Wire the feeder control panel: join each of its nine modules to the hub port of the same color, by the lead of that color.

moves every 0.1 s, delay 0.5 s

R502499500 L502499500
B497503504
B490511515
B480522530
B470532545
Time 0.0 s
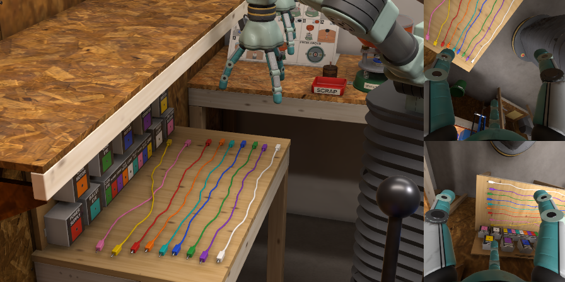C526 R545628682500600500438500421142t500418647i571541647m429541647e610577709 L527625588500600500562500579142t500582647i571459647m429459647e563565528

B462540557
L501499493 B456544564
B454546566
B456544564
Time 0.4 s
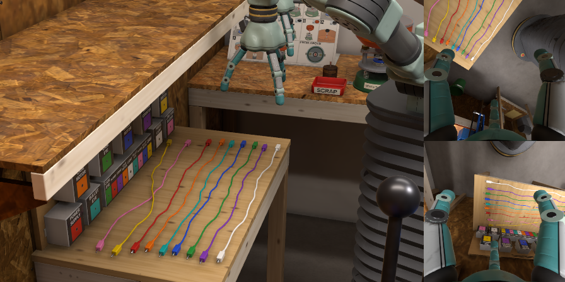C526 R543629675500600499441499419142t500418647i571541647m429541647e607577702 L529625580500600499559501581142t500582647i571459647m429459647e568565518

B461540558
B468533548
B477524535
B488513519
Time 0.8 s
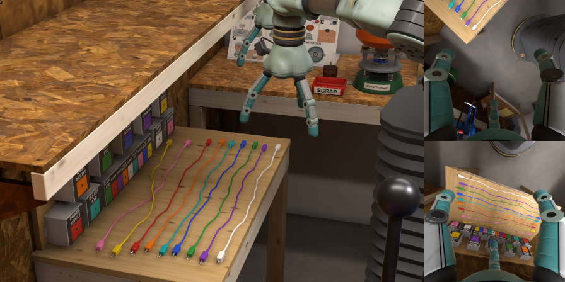C526 R539628628500600500456501410142t500418647i571541647m429541647e597577668 L541626532500600501544499590142t500582647i571459647m429459647e590565481

hold
hold
hold
hold
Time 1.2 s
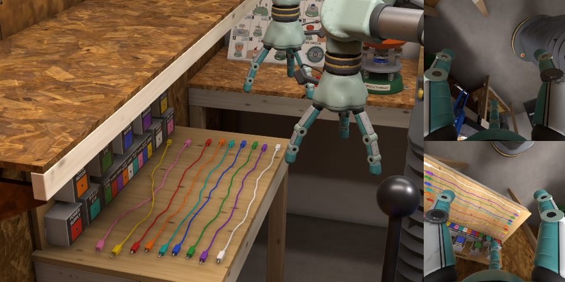C526 R541628593500600501469501405142t500418647i571541647m429541647e593578641 L557625498500600501531499595142t500582647i571459647m429459647e611564455

hold
hold
hold
hold
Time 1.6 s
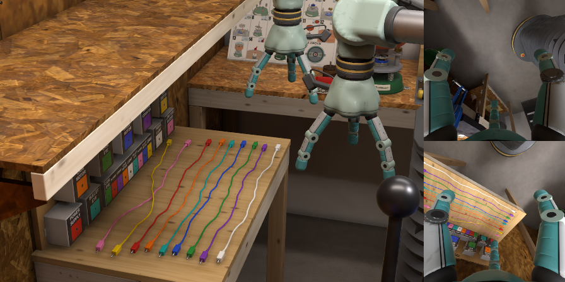C526 R540629592501600500470500405142t500418647i571541647m429541647e593578639 L557625498501600500530500595142t500582647i571459647m429459647e613564453

R502499504
R507499507
R513498512
R523498525501500500500
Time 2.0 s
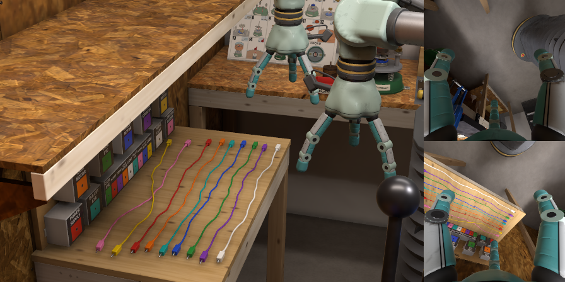C526 R541628590500600500470500405142t500418647i571541647m429541647e593577638 L558625496500600501530499595142t500582647i571459647m429459647e613565452

R531498536
R537499546
R541499551501500499500
R542499552502500499500
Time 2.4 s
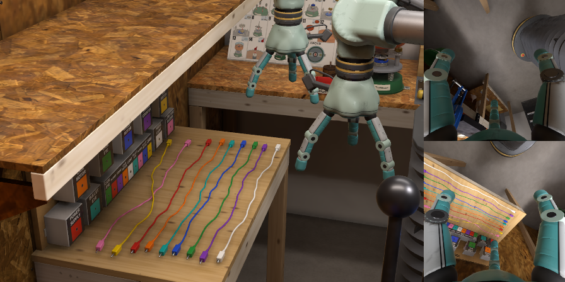C526 R542628592500600500470500405142t500418647i571541647m429541647e593577641 L557625497500600500530500595142t500582647i571459647m429459647e613565453

R543499551503500499500
R543499550504500498500
R543499551505500498500
R542499551505500497500
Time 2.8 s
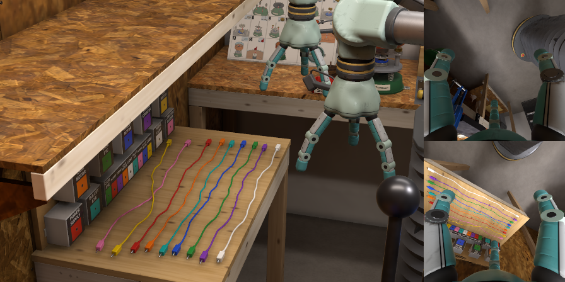C526 R553628605500600501470501405142t500418647i571541647m429541647e599576658 L558625497500600500530500595142t500582647i571459647m429459647e613565453

R542499552506500498500
R542499551506500497500
R542498551507500498500
R542498550507500497500
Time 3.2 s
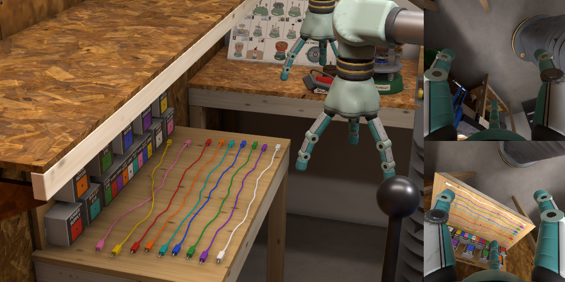C526 R567628622501600505470505405142t500418647i571541647m429541647e610574674 L558625496500600500530500595142t500582647i571459647m429459647e613565453

R542498550508500497500
R541499549508500497500
R539499546508500497500
R531499538507500498500
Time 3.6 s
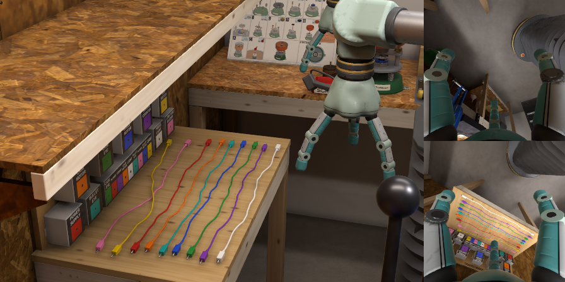C526 R580628639503599511470512405142t500418647i571541647m429541647e623573687 L558625497500600500530500595142t500582647i571459647m429459647e613565453

R523499528505500498500
R514499516
hold
hold
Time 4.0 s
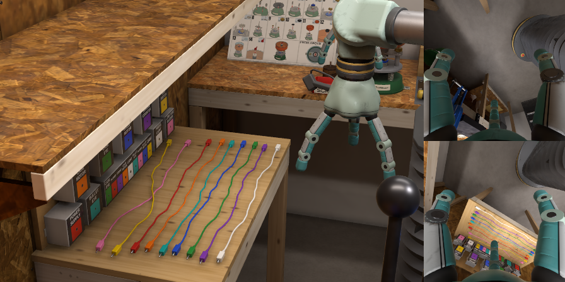C526 R593628656506598520471521407142t500418647i571541647m429541647e637572696 L558625497500600500530500595142t500582647i571459647m429459647e613565453

hold
hold
hold
R502498500
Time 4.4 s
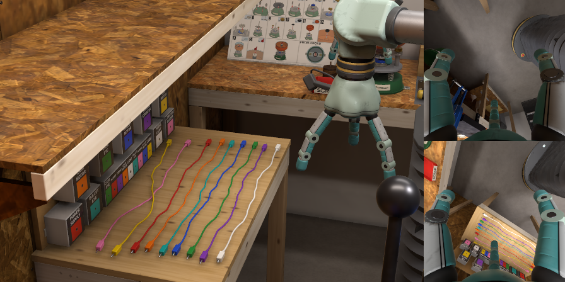C526 R599628663507597524471525408142t500418647i571541647m429541647e644572699 L558625497500600500530500595142t500582647i571459647m429459647e613565453

hold
R502498500
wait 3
L502499499501499500500
L503499497501496500500
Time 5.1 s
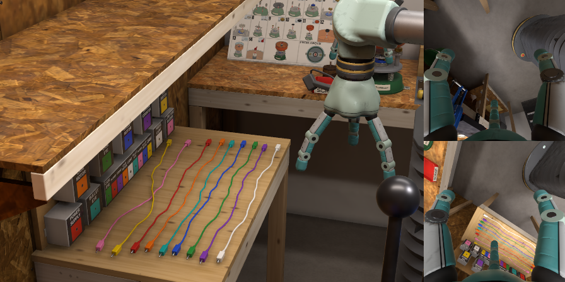C526 R599627663508597524471525408142t500418647i571541647m429541647e644572699 L558625497500600500530500595142t500582647i571459647m429459647e613565453

L503500495502493500500
L504500494503489501500
L504501492504486501500
L505502491505483500500
L506503490506480500500
L506504490507478499500
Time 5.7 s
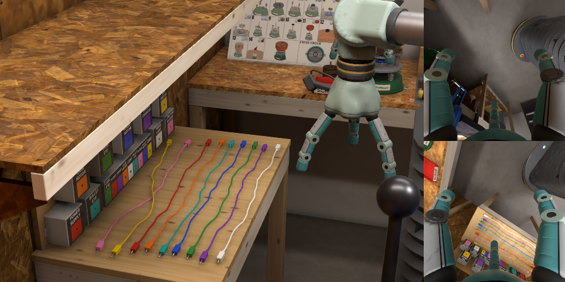C526 R599627663508597524471525408142t500418647i571541647m429541647e644572699 L558625496500600501527499596142t500582647i571459647m429459647e614566452

L507506490508475499500
L507508491509473497500
L506510493510471496500
L506511496511470495500e505534483
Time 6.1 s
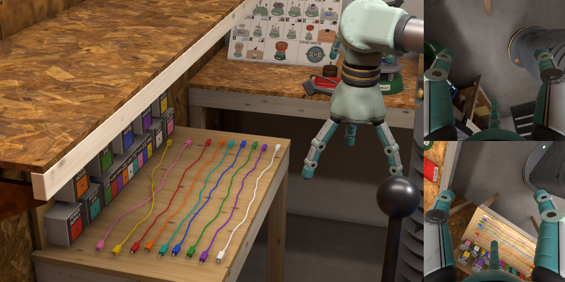C526 R599627663508597524471525408142t500418647i571541647m429541647e644572699 L559626493499600507509493599142t500582647i571459647m429459647e617570448

L505513499512469494500e502538484
L504514503513468492500e499541485
L502515507513468490500e495541488
L501514512513469488500e491543490
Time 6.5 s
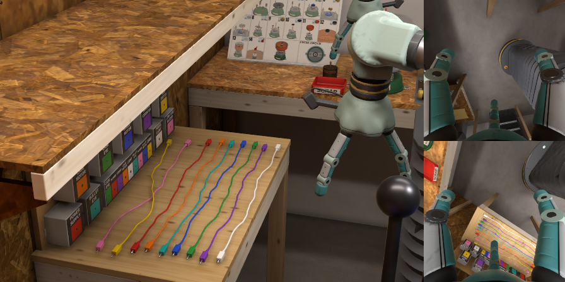C526 R599627663508597524471525408142t500418647i571541647m429541647e644572699 L561629490498599517479483596142t500582647i571459647m429459647e620578442

L499514517512470487500e485542494
L498513522512471485500e480543497
L497511527511472484500e475542500
L496508532510473483500e470540504
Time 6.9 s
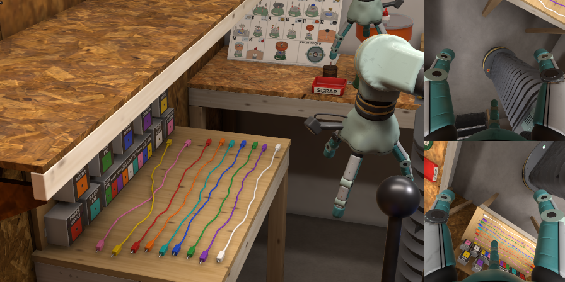C526 R599627663508597524471525408142t500418647i571541647m429541647e644572699 L562634491498595530445474579142t500582647i571459647m429459647e621591436

L495505536508474482500
L495502540506475481500e461532513
Re498499499 L495499542504477481500e458525516
L496495544502478481500e456519519
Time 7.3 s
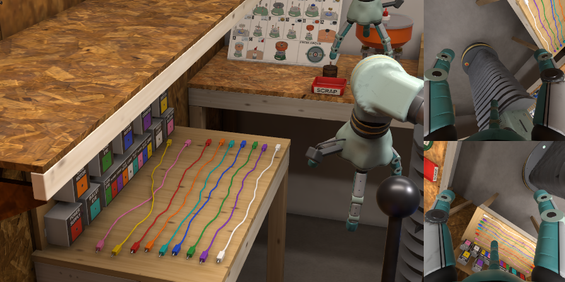C526 R599627663508597524471525408142t500418647i571541647m429541647e644572699 L561638498500590543418476552142t500582647i571459647m429459647e617605435

Re499500499 L497492545499479481500e455510523
L499489545497479482500e454503525
Re499500498 L500487543494479483500e457495527
L502487539491478484500e461489528
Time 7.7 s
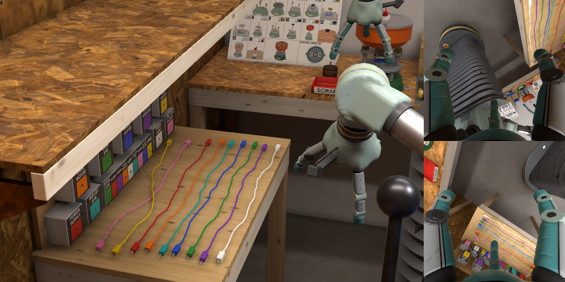C526 R599627663508597524471525408142t500418647i571541647m429541647e644572699 L559640510505586551404491525142t500582647i571459647m429459647e605616438

L503488534488477485500e464483528
L504489529486475487500e469478526
L504490523484474488500e474474524
L504491517483473490500e478473523
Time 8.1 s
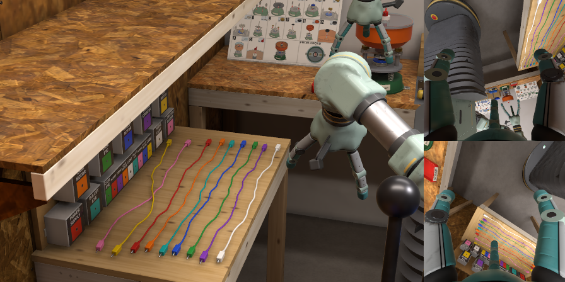C526 R599628663508597524471525408142t500418647i571541647m429541647e644572699 L558637524511585551401512501142t500582647i571459647m429459647e591618445

L504492512483472491500e482471522
L504493508483472494500e486471520
L503493505483472496500e489470519
L502493502484472497500e492471517
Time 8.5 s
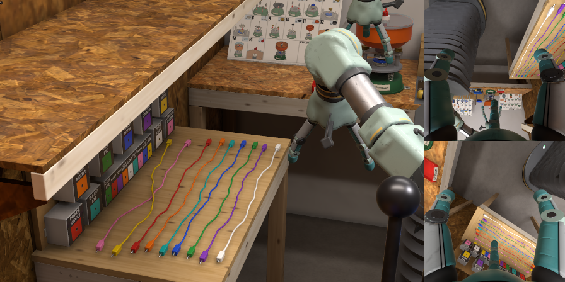C526 R599628663508597524471525408142t500418647i571541647m429541647e644572699 L558634534513590541408526472142t500582647i571459647m429459647e580611454

L502493499485473499500e495472515
L501493498486474500500e497474513
L501493497487477501500e498476512
L501494496489479501500e499478511
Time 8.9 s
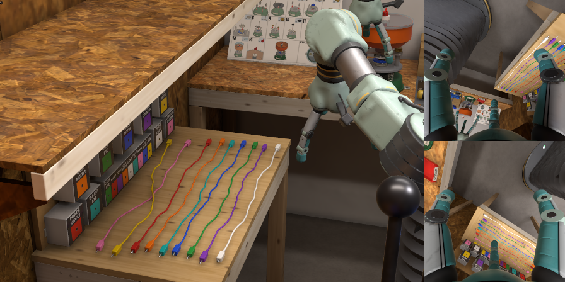C526 R599627663508597524471525408142t500418647i571541647m429541647e644571699 L559632537510596526424524440142t500582647i571459647m429459647e575601460

L501493496491481502500e500481509
L501494496492484502500e501483507
L501495497494487502500e500487507
L501496497495490502500e500490506
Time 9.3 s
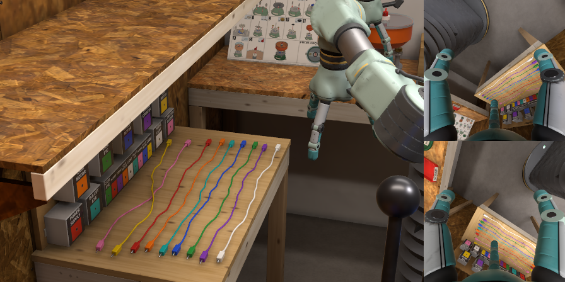C526 R599628663508597524471525408142t500418647i571541647m429541647e644572699 L559630536505599512446513417142t500582647i571459647m429459647e574593465

L501496498497493502500e500493504
L501497499498496501500
hold
hold
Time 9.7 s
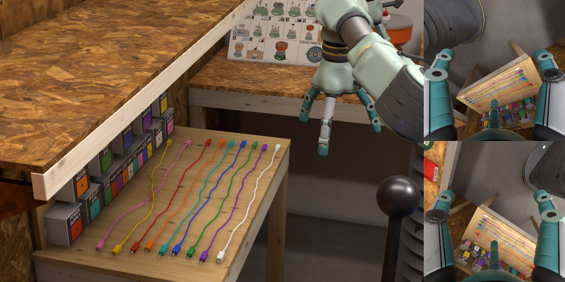C526 R599628663508597524471525408142t500418647i571541647m429541647e644572699 L559629535502600503464504407142t500582647i571459647m429459647e575587467

hold
hold
L502498500
L502498499
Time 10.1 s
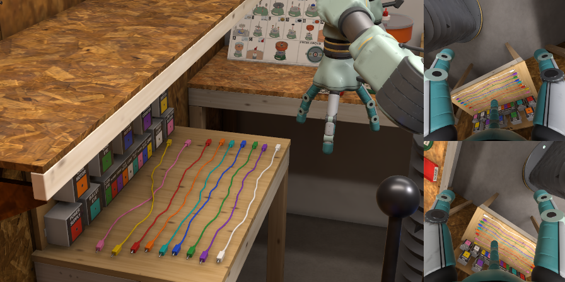C526 R599627663508597524471525408142t500418647i571541647m429541647e644571699 L559628534500600500470500405142t500582647i571459647m429459647e575585468

hold
L502498499
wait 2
Lt500500499i497502500m503502500
Lt500485504i484509505m516509505
Lt500471508i480511506m520511506
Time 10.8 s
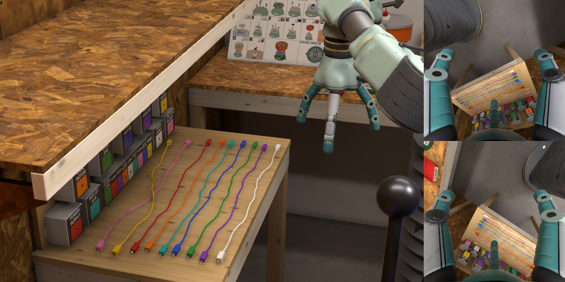C526 R599627663508597524471525408142t500418647i571541647m429541647e644571699 L559628534500600500470500405142t500582647i571459647m429459647e575585468

Lt500471506i480511504m520511504
Lt500468502i480512502m520512502
Lt500464495i480512500m520512500
Lt500464491i480512499m520512499
Lt500466486i481511497m519511497
Lt500469481i484509496m516509496
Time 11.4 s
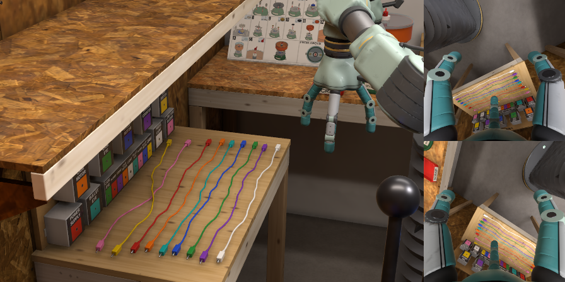C526 R599627663508597524471525408142t500418647i571541647m429541647e644571699 L559628534500600500470500405110t500561653i555468651m445468651e575585468

Lt500473478i489507496m511507496
Lt500478478
Lt500482480i497502498m503502498
Lt500487480
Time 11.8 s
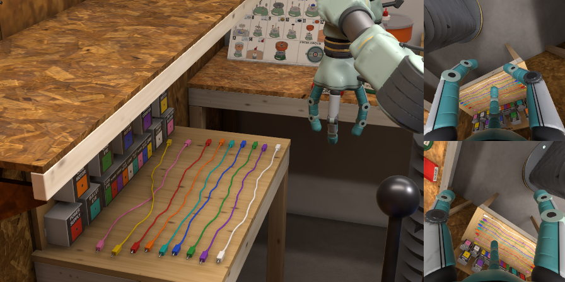C526 R599627663508597524471525408142t500418647i571541647m429541647e644571699 L559628534500600500470500405043t500517647i531482652m469482652e575585468

Lt500493485
Rt500501499i496498500m504498500 Lt500498493
Rt500518506i481489506m519489506 Lt500500496
Rt500529507i480489505m520489505 Lt500501496
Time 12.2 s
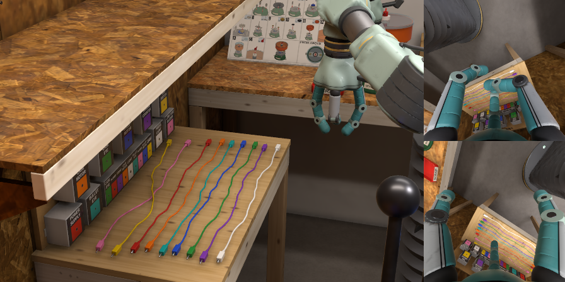C526 R599627663508597524471525408142t500418647i571541647m429541647e644571699 L559628534500600500470500405023t500481620i518490647m482490647e575585468

Rt500529506i480489504m520489504 Lt500500496
Rt500533501i480488502m520488502
Rt500536495i480488500m520488500 Lt500500499
Rt500536490i480488498m520488498
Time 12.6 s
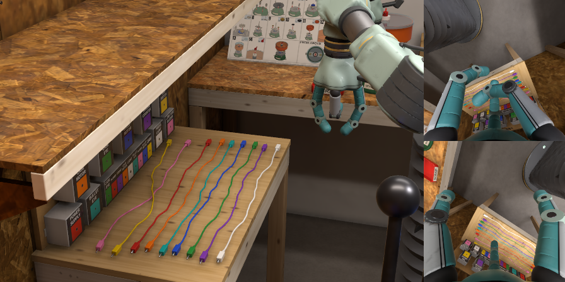C526 R599627663508597524471525408142t500420647i568539647m432539647e644571699 L559628534500600500470500405028t500472603i517491647m483491647e575585468

Rt500534485i481489497m519489497
Rt500530481i486492496m514492496 Lt500500501
Rt500527477i490494496m510494496
Rt500522477 Lt500500502
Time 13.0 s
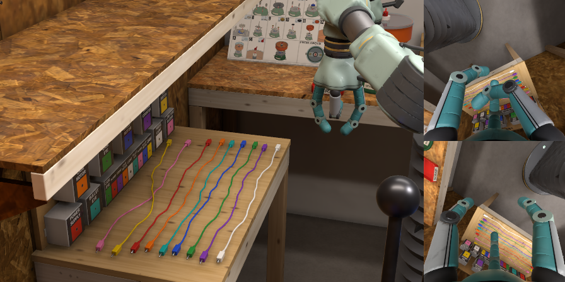C526 R599627663508597524471525408075t500461654i542524653m458524653e644571699 L559628534500600500470500405028t500472599i517491647m483491647e575585468

Rt500517480 Lt500499502
Rt500511480 Lt500499502
Rt500506489
Rt500502493 Lt500500501
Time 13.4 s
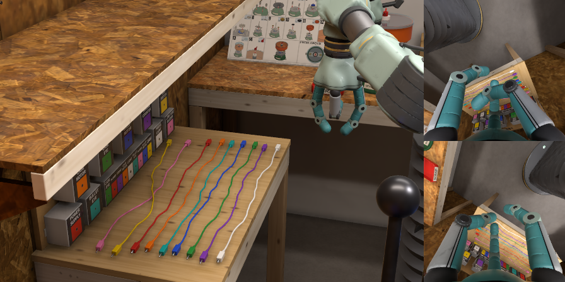C526 R599627663508597524471525408019t500505634i520512649m480512649e644571699 L559628534500600500470500405028t500472599i517491647m483491647e575585468

R501501500t500500495 L501501500
R501506500e498508500 L501506500e499507502
R501512500e498514499 L501512500e499513502
R502518500e498521499 L501518500e499520502
